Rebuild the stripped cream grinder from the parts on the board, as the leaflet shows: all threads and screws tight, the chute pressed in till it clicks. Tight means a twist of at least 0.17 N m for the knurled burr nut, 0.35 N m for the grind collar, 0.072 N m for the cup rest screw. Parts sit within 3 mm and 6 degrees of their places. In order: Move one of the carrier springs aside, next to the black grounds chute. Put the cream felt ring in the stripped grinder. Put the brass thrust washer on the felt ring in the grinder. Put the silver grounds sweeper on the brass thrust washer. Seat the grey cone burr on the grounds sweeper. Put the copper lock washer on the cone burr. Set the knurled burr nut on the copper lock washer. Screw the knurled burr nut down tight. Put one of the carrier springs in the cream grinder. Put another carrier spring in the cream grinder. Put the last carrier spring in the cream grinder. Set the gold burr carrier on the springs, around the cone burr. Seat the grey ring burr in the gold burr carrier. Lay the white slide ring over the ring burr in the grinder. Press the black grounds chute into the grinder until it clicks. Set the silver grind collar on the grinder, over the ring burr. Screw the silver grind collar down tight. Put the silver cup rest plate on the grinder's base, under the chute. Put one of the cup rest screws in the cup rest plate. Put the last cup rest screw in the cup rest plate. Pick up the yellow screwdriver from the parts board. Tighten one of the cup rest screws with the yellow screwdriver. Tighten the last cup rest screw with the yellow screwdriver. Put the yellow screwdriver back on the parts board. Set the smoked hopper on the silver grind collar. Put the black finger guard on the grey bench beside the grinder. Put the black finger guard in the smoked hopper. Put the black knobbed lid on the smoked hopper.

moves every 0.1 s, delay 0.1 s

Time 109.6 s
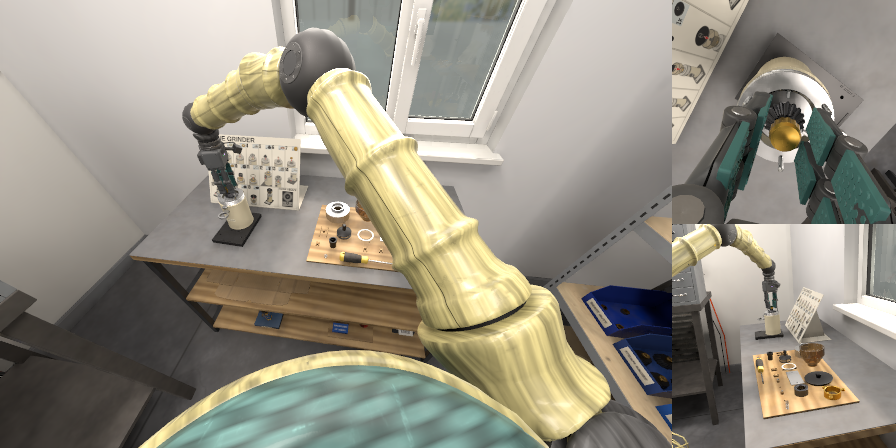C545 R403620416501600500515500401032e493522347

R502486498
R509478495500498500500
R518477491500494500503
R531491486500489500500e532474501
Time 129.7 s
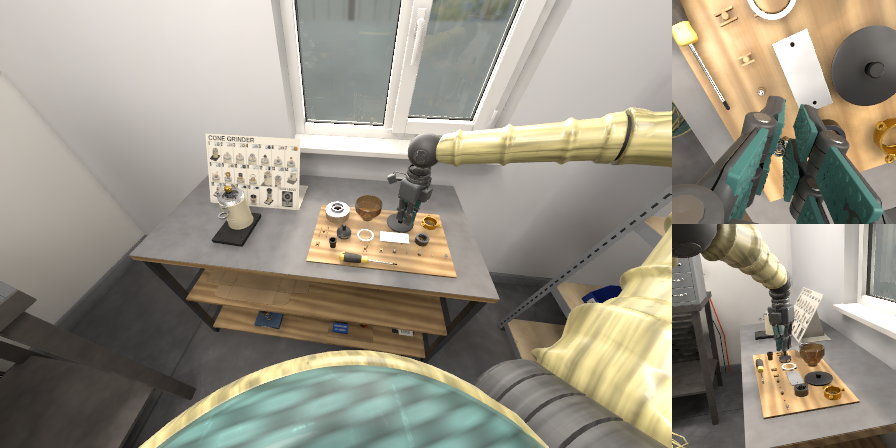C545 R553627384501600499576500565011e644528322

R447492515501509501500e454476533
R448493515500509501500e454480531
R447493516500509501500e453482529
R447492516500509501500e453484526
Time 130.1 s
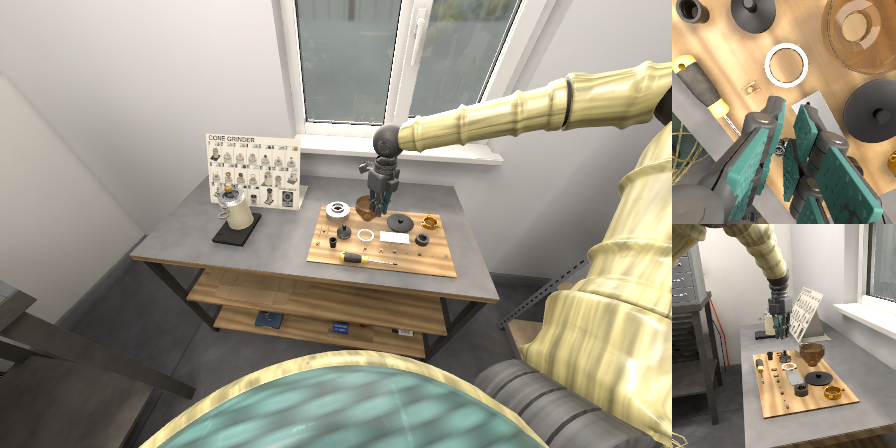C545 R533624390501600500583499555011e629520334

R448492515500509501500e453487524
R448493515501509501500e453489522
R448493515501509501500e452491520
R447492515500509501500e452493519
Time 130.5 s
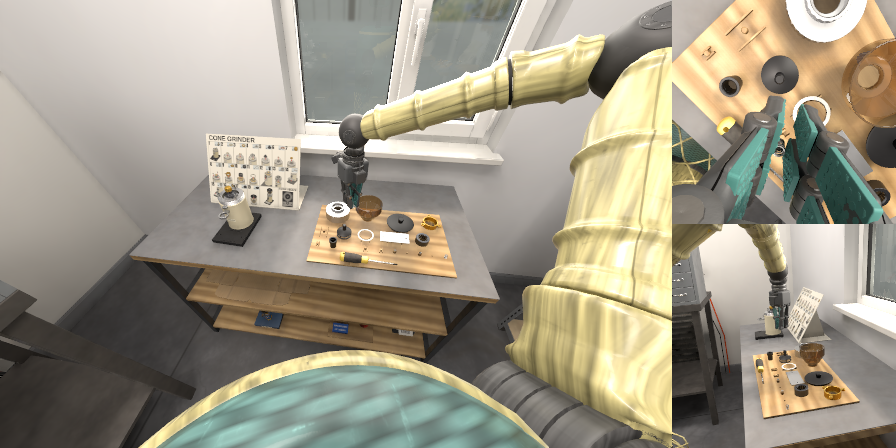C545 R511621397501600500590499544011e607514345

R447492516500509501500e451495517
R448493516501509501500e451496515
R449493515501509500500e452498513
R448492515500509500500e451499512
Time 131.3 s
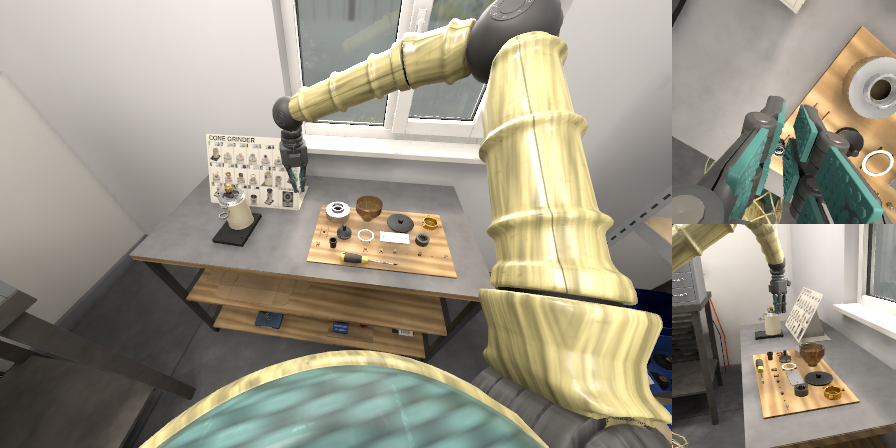C545 R466614410501600499598499518011e564512357

R448493516500510501500e450508505
R448493515500510500500e449510503
R448494515501510500500e448513502
R448495516501509500500e448516500
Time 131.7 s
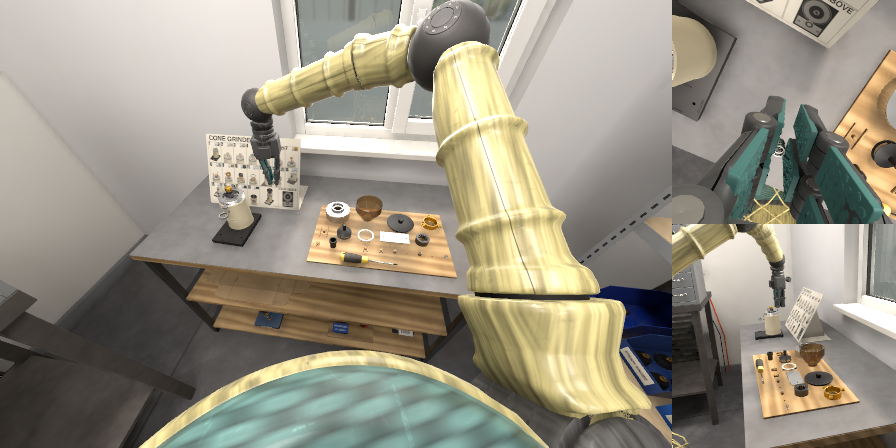C545 R443611417501600499600500504011e542515359

R448496516501508501500e447519499
R447498516501508501500e445523497
R448500516501509500500e443527494
R456507513501508500500e450529495
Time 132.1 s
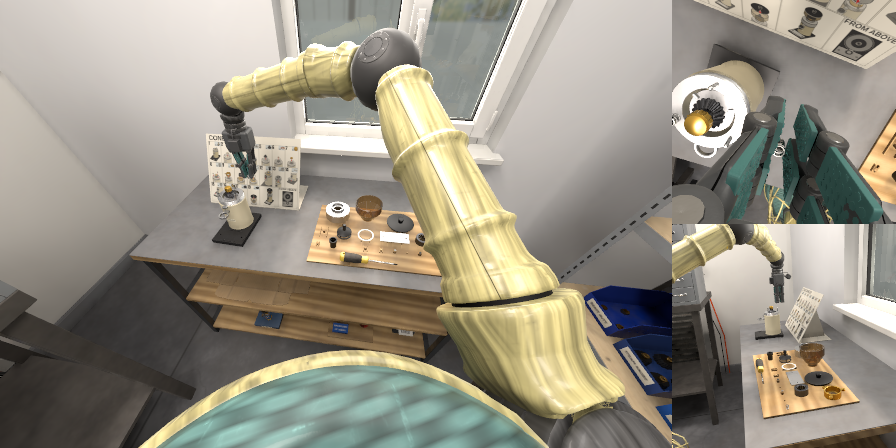C545 R420609424500600499600500491011e518524359

R466514511501506500500e462529495
R481517507
R493516504
R499510502
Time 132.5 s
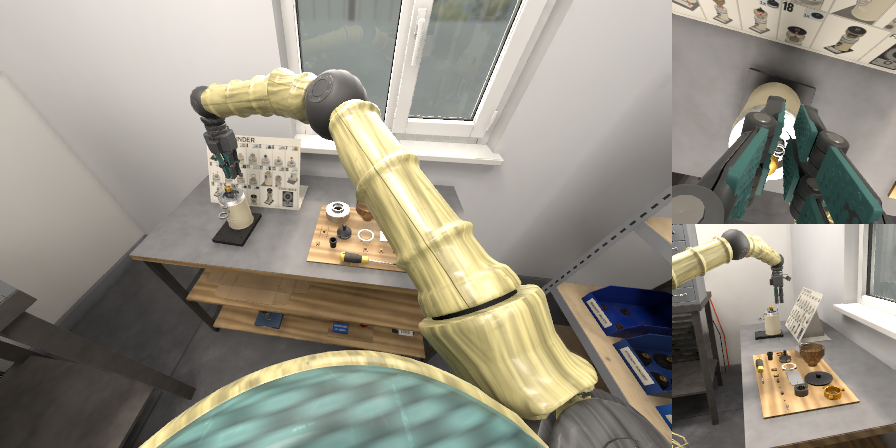C545 R405614428501600499598499482011e500536357

hold
hold
hold
R501502500
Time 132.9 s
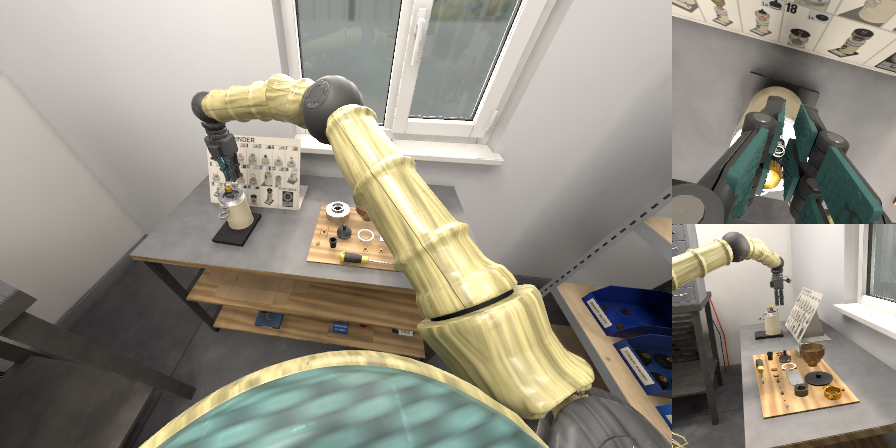C545 R405616429500600499598499482011e499537358

R501505500
R501507500
R500507500500501499500
R500508500
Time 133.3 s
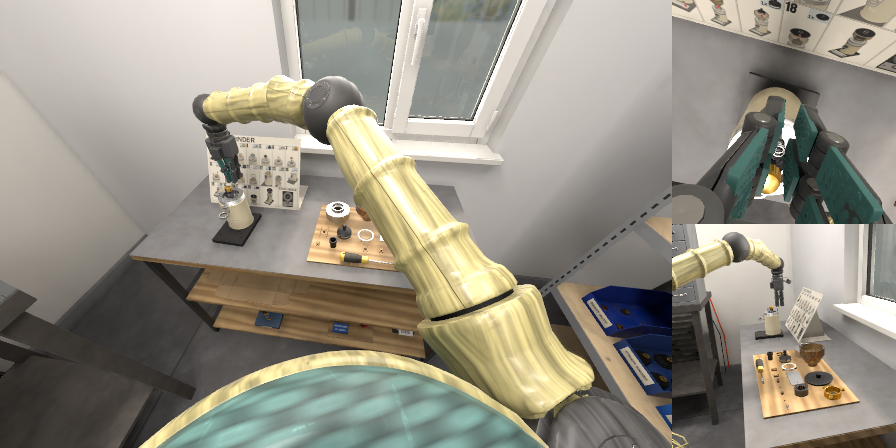C545 R405618429500600500598499482011e500538358

R500510499
R500512500
R500510500
R500505500
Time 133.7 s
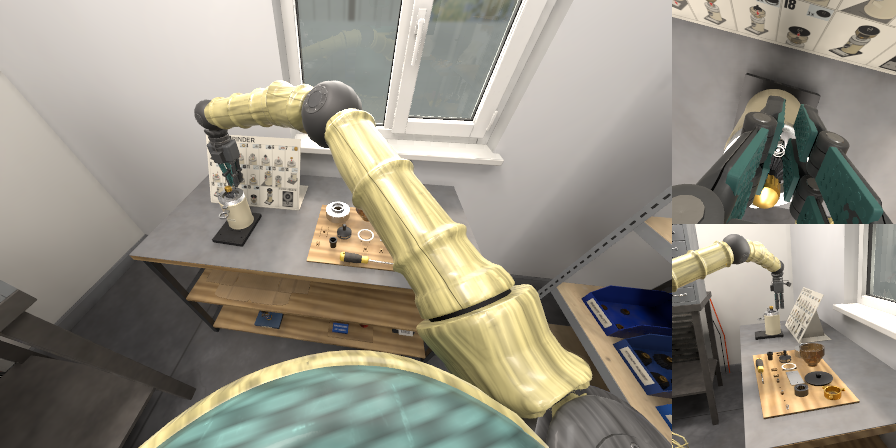C545 R405623428501600499598499481011e499540358

hold
hold
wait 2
R500499500500500500508
hold
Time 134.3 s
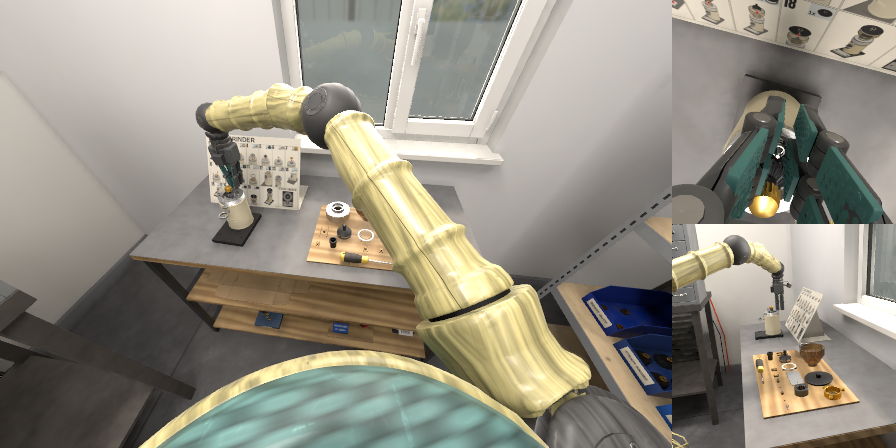C545 R405624429501600499598499481011e499540358

hold
hold
R500496500
R500490500
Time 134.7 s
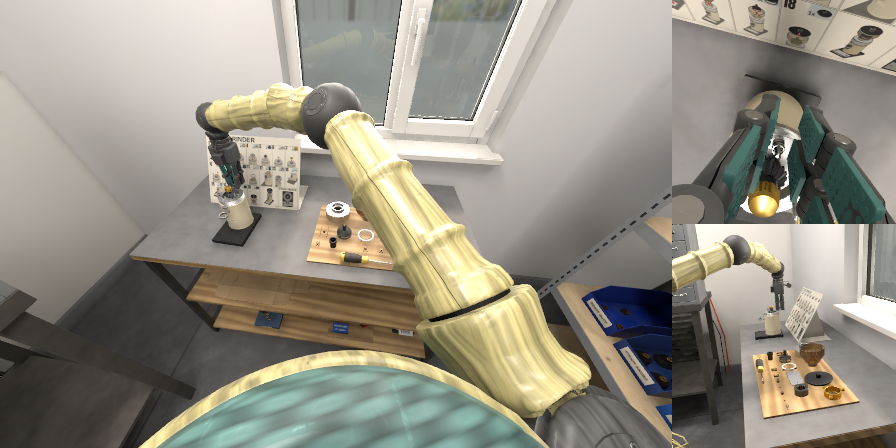C545 R405624429501600499598499481019e499540358

R502478499
R506466497e510482498
R518465494500502500500e525473500
R536478490500506500500e541464502
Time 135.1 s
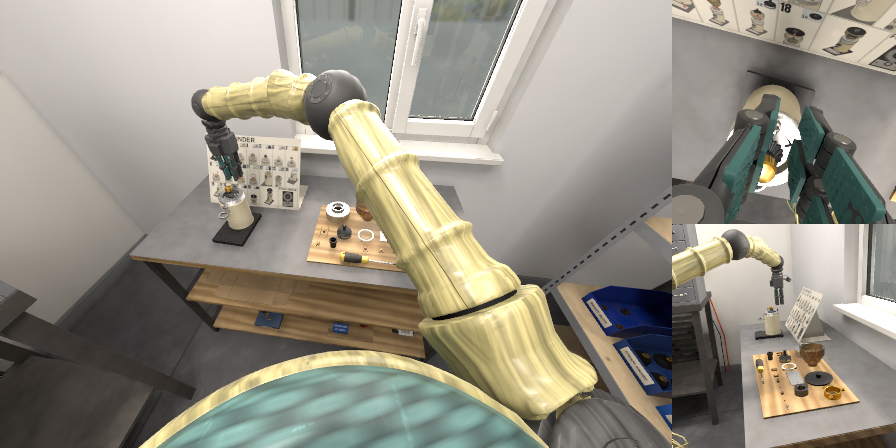C545 R407613428501600500598499481019e501535357

R549493486500508500503e553463503
R554502484500509500500e556468503
R554506484499509500504
R553507484499509500500
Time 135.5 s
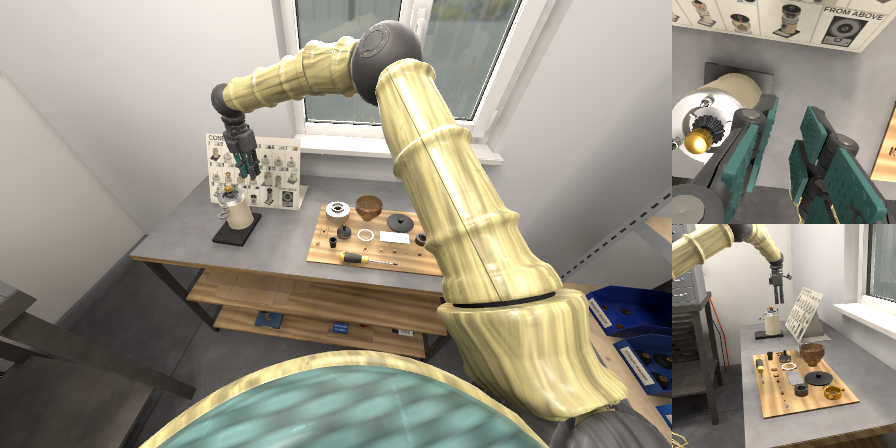C545 R427610422501600501595499469024e521520358

R553508484499509500500
R555508484499509500500e548481496
R555508485499509500503e549485495
R554508485499509500500e546485492
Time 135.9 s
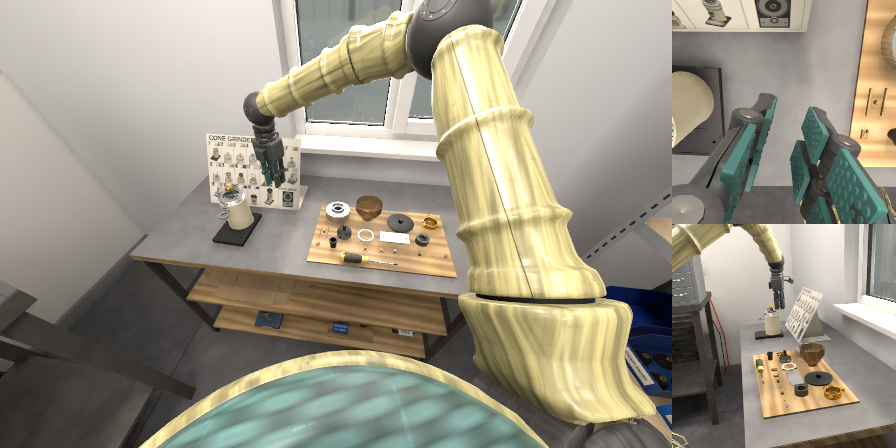C545 R451613415500600501590500457027e542510356

R554508484499509500500e544485490
R553506484499509499500e543486489
R554507484499508499503e542488488
R554508485499508500500e542489486
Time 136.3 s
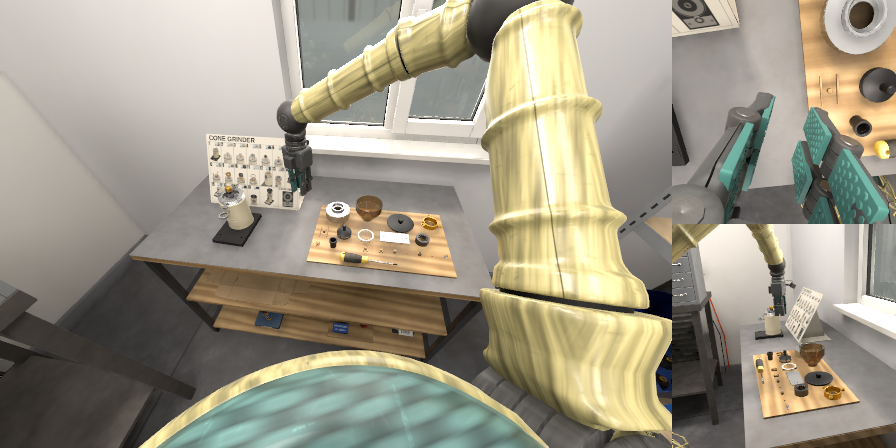C545 R474617408500600500584500445030e562503352

R553508485499509500500e541491485
R553507484499509499500e540492484
R553507484500509499503e540493483
R553507485500509499500e540494482
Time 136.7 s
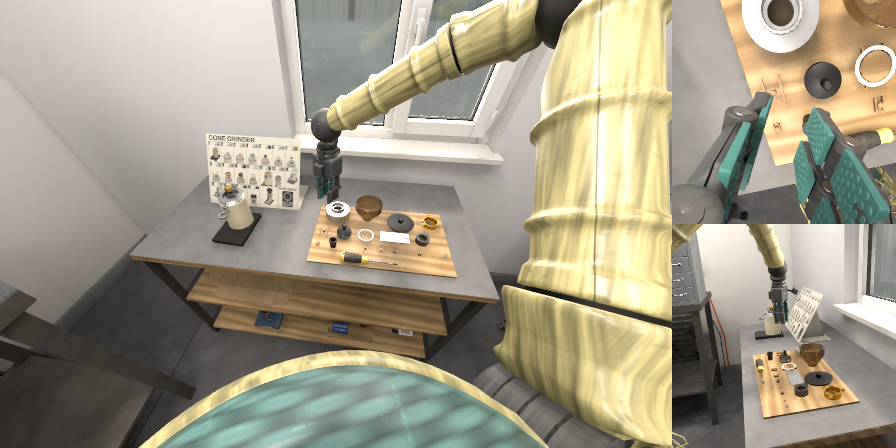C545 R497620401500600500576500435033e580499345

R554507485499509500500e540495481
R553507484499508500500e539496479
R553507484500508499504e538498478
R553507485500509499500e539499477
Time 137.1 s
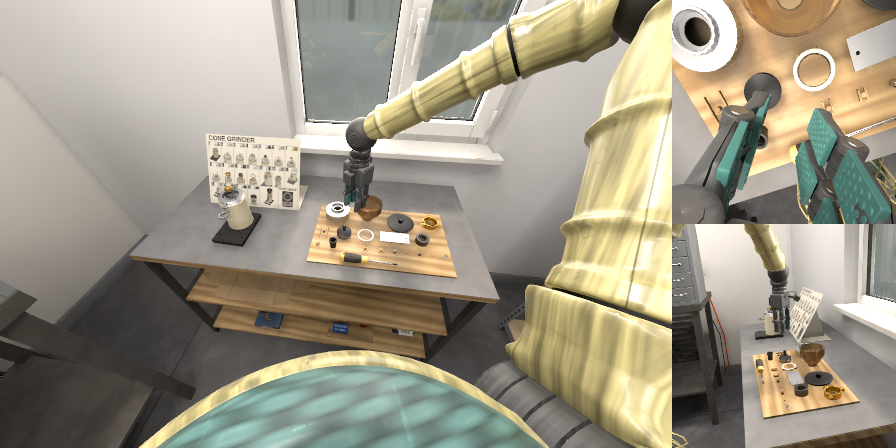C545 R520623394499600500567500426036e598496336

R553506485500509499500e538500476
R554507485499509499500e538501475
R553507485499508499503e537503474
R553507485500509499500e537504471
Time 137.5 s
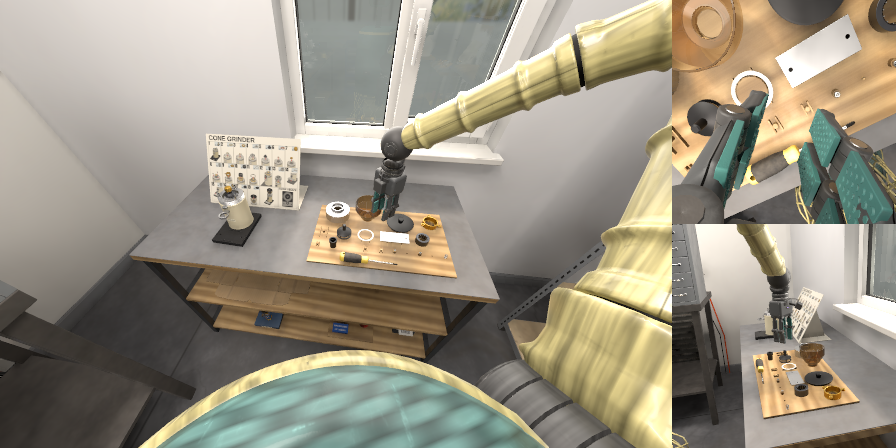C545 R544626388499600500556500417040e616497326

R553507484500509499500e536505470
R554506484500509499500e535505468
R554506485500508499503e533506468
R554507485500508499500e531507467
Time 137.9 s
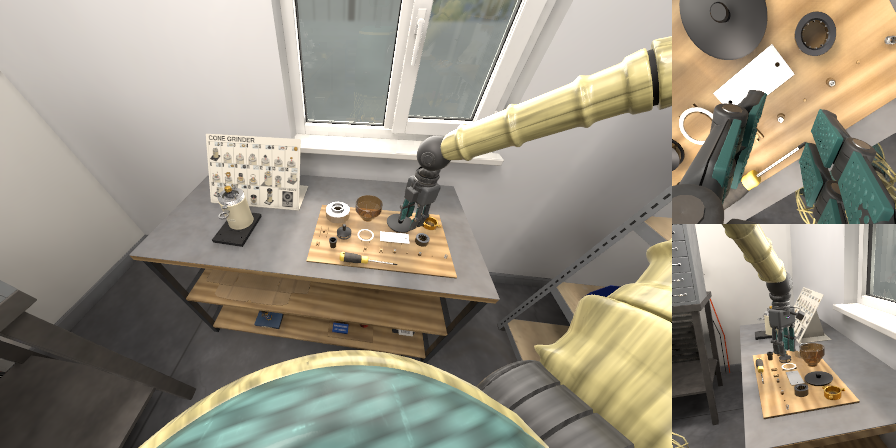C545 R569630380499600500544501410043e637501308

R553509485499509499500e527506468
R552512486499509499500
R548518487500508498500e500488483
R540525490500506498500e477474501
